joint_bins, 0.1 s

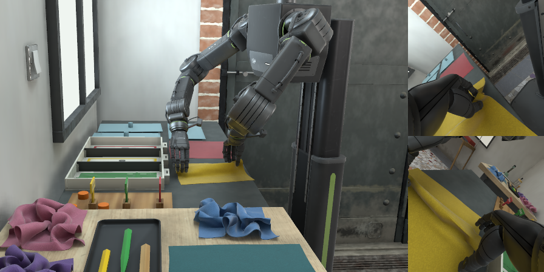R joints 46 43 -90 105 64 -35 -24, 363 -55 31, 0 1 -100, 12 99 1, 74, tips 12 -4 104, 17 83 105, 4 82 105, -10 82 102, -23 82 89. L joints 49 28 -115 121 27 -41 12, 178 -37 34, 0 -1 -100, 17 98 -1, 0, tips 15 -38 102, 18 -52 104, 4 -41 106, -10 -42 102, -24 -45 92. Torso joints 832. Base. Camera 681 1340 501, -26 -93 -25, -97 26 3

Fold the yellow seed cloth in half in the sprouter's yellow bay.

128 128 128 128 128 128 128 233 128 128 128 128 128 128 128 128 128 128 128 128 128 128 128 128 128 128 128 128 128 128 0 128 128 128 128 128 128 128 128 128 128 128 128 128 128 128 128 128 128 128
